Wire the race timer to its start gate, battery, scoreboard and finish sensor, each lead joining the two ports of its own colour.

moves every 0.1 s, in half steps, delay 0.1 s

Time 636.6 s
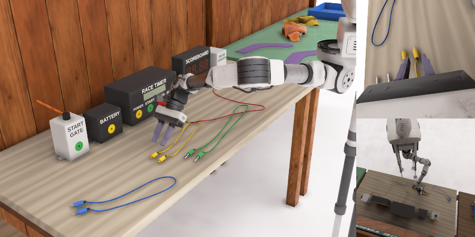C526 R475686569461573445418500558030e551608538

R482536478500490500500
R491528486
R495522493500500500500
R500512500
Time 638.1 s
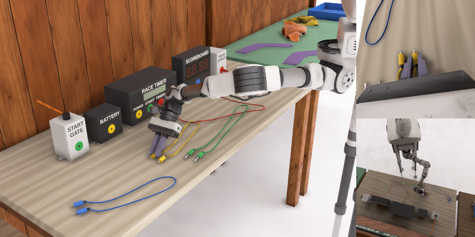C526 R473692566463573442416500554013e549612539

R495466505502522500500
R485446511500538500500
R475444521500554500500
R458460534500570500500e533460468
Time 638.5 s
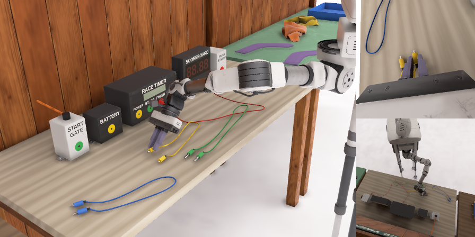C526 R470684569450573453431500573013e554605534

R448480546500580500500
R442492553500584500500
R442496553500584500500
R442496553500584500500
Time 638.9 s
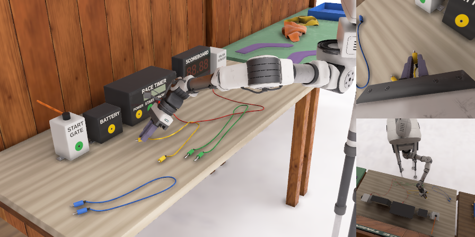C526 R459681579433574487481500598013e558603528

R444498554500582500500e498510498
R449498547502572502500e491512506
R455500540502560502500e486526507
R460502537502552502500
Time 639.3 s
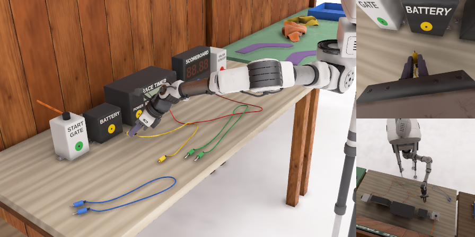C526 R450680587435573518527500596013e558605528

R460508535500546500500
R463514531500540500500
R468516528500532500500
R478514520500522502500
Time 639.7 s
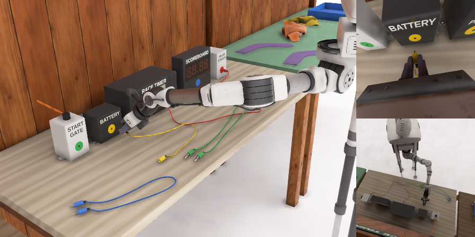C526 R441683595445573539557499582013e553621532

R488508510500512502500
hold
hold
hold
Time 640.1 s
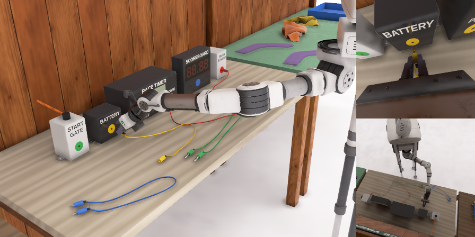C526 R440684596446573542561500579013e551625533

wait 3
R490500508
R481500514498502500500
R476502519
R478502518
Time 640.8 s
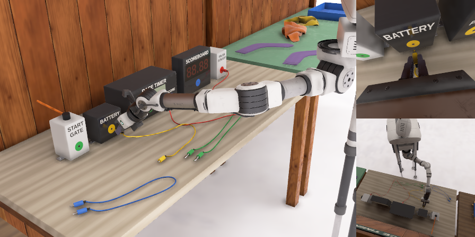C526 R437684598447573542562500578013e549626537

R481500514
R483500511
R490500508
hold
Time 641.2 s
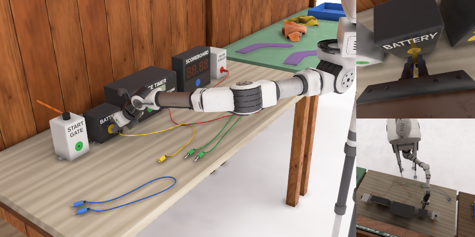C526 R434684601447574542562500578013e547627541

R495500503502500502500
hold
hold
R488500510
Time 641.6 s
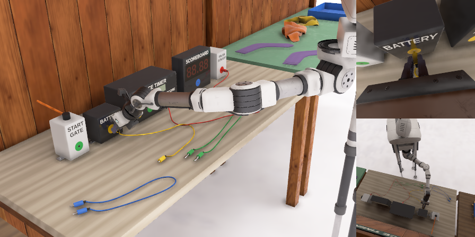C526 R434684601447573542562500578013e547627541

R483500515
R478500518
R476500519
R478500516
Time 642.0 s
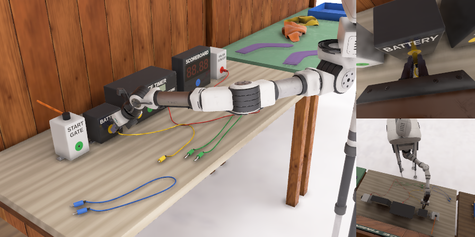C526 R433684601448574542563500578013e546628543

hold
hold
R488498510
R493498507
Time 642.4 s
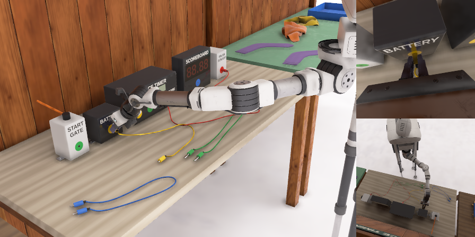C526 R433684602449575542563499578012e546628544

R497498504
R500498500
hold
hold
